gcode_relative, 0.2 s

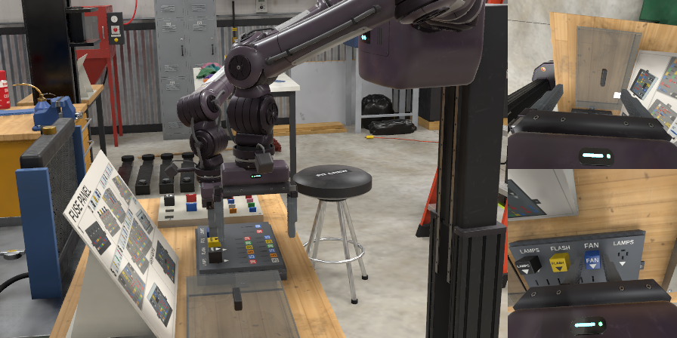R 498 -46 39, 0 0 -100, -12 -99 0, 38. L 475 316 163, 0 0 -100, 99 -12 0, 110. Base. Camera 697 1353 565, -20 -94 -26, -98 22 -3

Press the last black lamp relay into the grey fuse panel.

T1 G91 G1 X-0.1 Y0.0 Z5.8
T2 G91 G1 X-0.4 Y0.1 Z0.2
